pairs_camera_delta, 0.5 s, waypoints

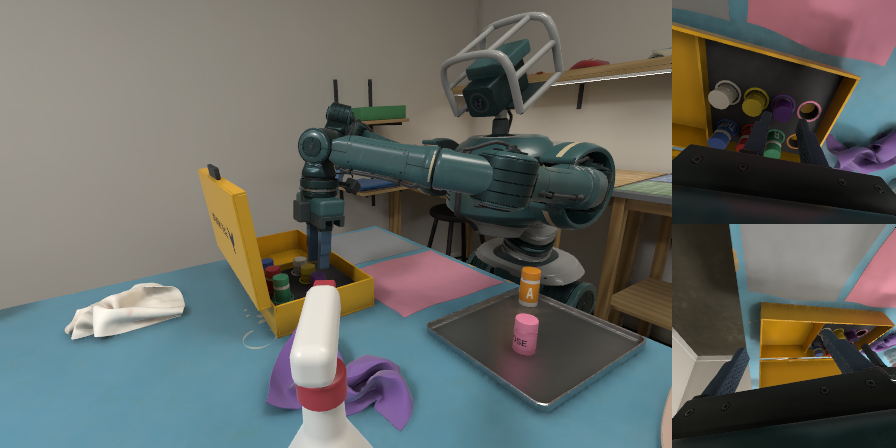R -47 -95 924, -27 95 -11, 76 14 -63, 100. L -34 65 662, -3 97 24, 48 22 -85, 35. Base. Camera 338, -6 -96 -29

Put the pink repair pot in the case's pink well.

R: position x=+0 y=+0 z=+0 | L: position x=+69 y=-12 z=-50 rotation rx=+0.4 ry=-14.9 rz=-5.4 grip=+9 | base forward=+0 left=+0 turn_left=+0.0
